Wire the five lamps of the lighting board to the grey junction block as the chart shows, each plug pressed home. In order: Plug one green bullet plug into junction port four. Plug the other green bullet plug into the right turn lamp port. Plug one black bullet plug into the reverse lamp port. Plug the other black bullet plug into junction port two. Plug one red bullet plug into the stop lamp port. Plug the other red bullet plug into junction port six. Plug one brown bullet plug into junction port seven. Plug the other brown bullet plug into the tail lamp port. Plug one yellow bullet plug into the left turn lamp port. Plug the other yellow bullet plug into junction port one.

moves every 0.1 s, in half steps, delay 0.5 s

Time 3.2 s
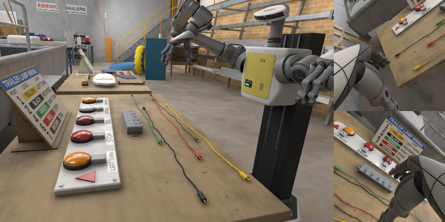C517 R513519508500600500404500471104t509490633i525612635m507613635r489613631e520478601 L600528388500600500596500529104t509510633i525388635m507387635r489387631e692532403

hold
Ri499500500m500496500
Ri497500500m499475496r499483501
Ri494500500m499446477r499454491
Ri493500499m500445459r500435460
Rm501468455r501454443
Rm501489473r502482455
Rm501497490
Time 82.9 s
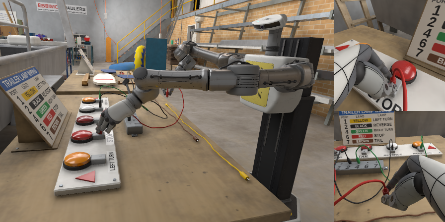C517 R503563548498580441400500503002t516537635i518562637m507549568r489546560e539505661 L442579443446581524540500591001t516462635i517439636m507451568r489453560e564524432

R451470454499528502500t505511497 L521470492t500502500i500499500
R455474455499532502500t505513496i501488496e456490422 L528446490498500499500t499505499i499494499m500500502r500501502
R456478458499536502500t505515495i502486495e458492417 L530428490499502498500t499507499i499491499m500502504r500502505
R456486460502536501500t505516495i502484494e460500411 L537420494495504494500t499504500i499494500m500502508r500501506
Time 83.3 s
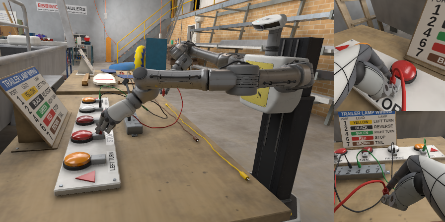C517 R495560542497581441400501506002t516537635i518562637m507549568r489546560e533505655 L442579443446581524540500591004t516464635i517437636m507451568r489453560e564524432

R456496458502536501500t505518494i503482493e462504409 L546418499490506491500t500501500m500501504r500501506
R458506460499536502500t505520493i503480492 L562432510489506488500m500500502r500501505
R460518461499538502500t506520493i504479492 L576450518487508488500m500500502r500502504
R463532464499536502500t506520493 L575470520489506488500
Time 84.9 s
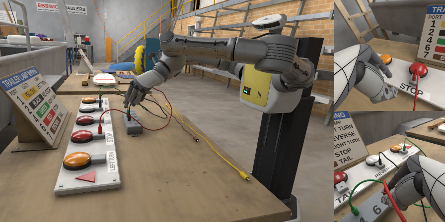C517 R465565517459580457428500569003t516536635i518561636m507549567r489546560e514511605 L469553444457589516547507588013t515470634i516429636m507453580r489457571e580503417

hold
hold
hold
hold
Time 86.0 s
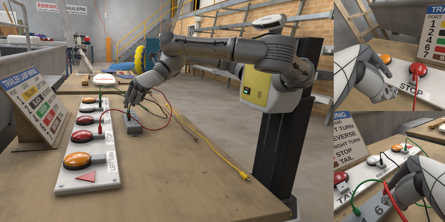C517 R463566515459580457428500569003t516536635i518561636m507549567r489546560e514511604 L469553444457589516547507588013t515470634i516429636m507453580r489457571e580503417

R498524499t503529488i505470486
R501512502t503527489i504472487
Rt502519494i504480493m500500499
Rt501515495i502484494
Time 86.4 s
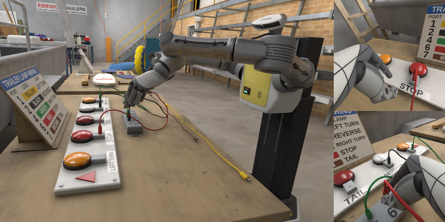C517 R456571508459581458428499569002t516537635i518561636m507549568r489546560e514515594 L469553444457589516547507588013t515470634i516429636m507453580r489457571e580503417

Rt502515496
Rt502516495i500483493
Rt502516495i503483494
R503498503t502517495
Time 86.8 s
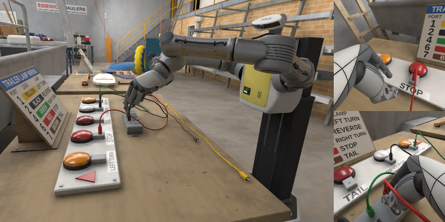C517 R456575507459581458428499569002t516537635i520561637m507549568r489546560e513517593 L469553444457589516547507588013t515470634i516429636m507453580r489457571e580503417

Rt502517495
R501498502t502517495
Rt502516495
Rt502516495
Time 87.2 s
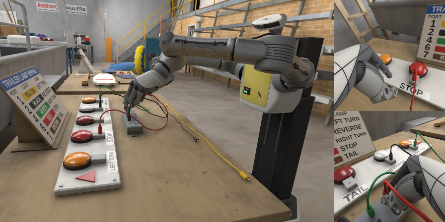C517 R456575507459581458428499569002t516536635i517560636m507549567r489546560e513517593 L469553444457589516547507588013t515470634i516429636m507453580r489457571e580503417

Rt502516495
Rt502516495
Rt502516495
R503500503t502516495
R503504503t502516495
R501508502t502517495
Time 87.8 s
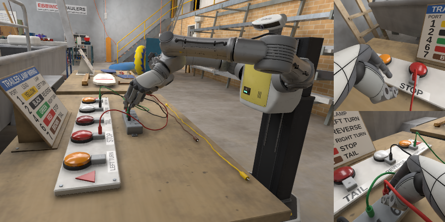C517 R456575508459581458428499569002t516536635i517561637m507549567r489546560e513517593 L469553444457589516547507588013t515470634i516429636m507453580r489457571e580503417

R502508501t502517495
R502506501t502516495
R501506502t502516495
Rt502519494i503480493
R501504502t502522493i504478491
Rt503525491i505475489
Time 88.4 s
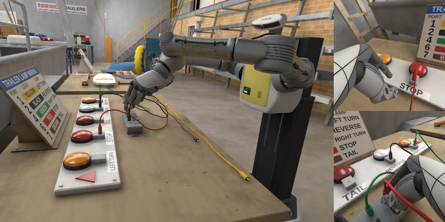C517 R456576508459581458428499569002t516536635i517560637m507549567r489546560e513518593 L469553444457589516547507588013t515470634i516429636m507453580r489457571e580503417

Rt503528489i505472487
Rt504531488i506470486
Rt504532487i506469485
Rt504532487
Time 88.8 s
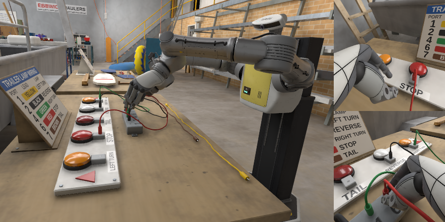C517 R456577508458581458428499569002t516536635i517560637m507549567r489546560e513518593 L469553444457589516547507588013t515470634i516429636m507453580r489457571e580503417

R499506502t504532487
R500510500t504532487
R502512501t504532487
R500512500t504532487
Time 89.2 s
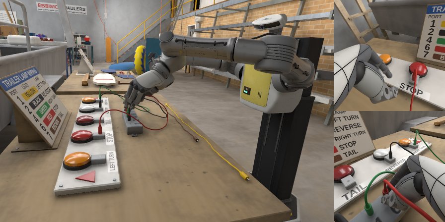C517 R456577508458581458428499569002t516536635i517560636m507549567r489546560e513518593 L469553444457589516547507588013t515470634i516429636m507453580r489457571e580503417

R499512502t504532487
R499514502t504532487
Rt504532487
R500514500t504532487
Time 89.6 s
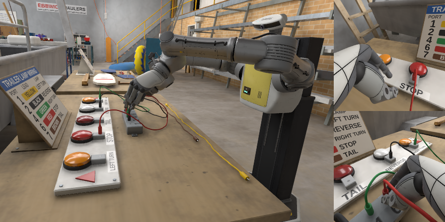C517 R456577508458580458428499569002t516537635i517560636m507549567r489546560e513519593 L469553444457589516547507588013t515470634i516429636m507453580r489457571e580503417

Rt504532487
R501516502t504532487
Rt504532487
Rt504532487
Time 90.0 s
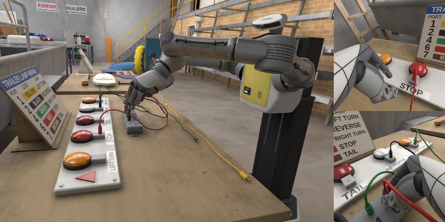C517 R456578508458580458428499569002t516537635i517560636m507549567r489546560e513519593 L469553444457589516547507588013t515470634i516429636m507453580r489457571e580503418

Rt504532487
Rt504531487
R500508500t504531487
R500506500t503528489i505472487m500500501r500500501 L505500504498502499500
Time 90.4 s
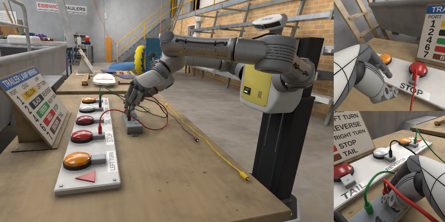C517 R456579508458580458428499569001t516537635i517560636m507549567r489546560e513520593 L469553444457589516547507588013t515470634i516429636m507453580r489457571e580503418

R500500500t501515495i502487494m500499505r500498505 L517502507495502496500
R502498501t500500498i500504498m500498510r500500507 L529502509490504491500
Rt499494499i499510499m500499506r500498509 L538504513487508488500
R506488508t499493500i499511500r500499506 L542504515486510485500
R514470517t499494500m500500502 L543504515484510485500
R519448520t499498500i499503500 L542504515482510484500
